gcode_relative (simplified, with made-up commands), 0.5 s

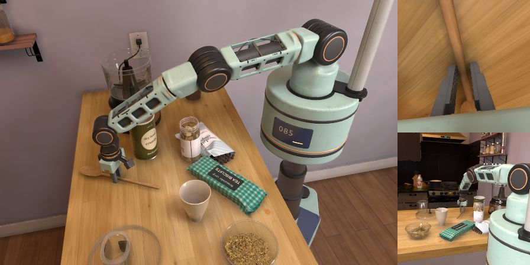R 619 -451 984, 1 0 -100, 96 29 0, 18. Camera 1099 248 1841, -64 -45 -63, -56 83 -2

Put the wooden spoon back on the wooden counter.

G91 G1 X-0.3 Y-0.4 Z15.4 A0.0 B0.0 C0.0 S18.7
